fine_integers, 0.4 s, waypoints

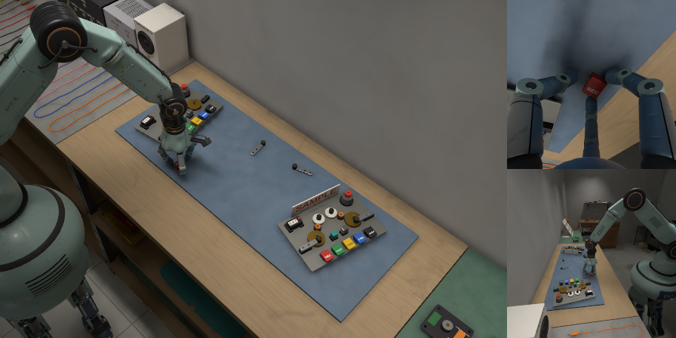R -172 -477 880, 0 0 -100, 0 100 0, 41, tips 0 -29 147, 25 14 147, -25 14 147. Base. Camera -1022 118 2085, 43 -47 -77, -72 -69 2
-17168,-47748,87981,-10,31378,-16,4141,0,-2856,14652,2538,1441,14660,-2468,1400,14684,0,0,0

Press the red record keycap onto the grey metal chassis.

-17171,-47752,87987,-13,31379,-16,2749,0,-2065,14650,2011,1159,14658,-1915,1097,14688,23,4,0
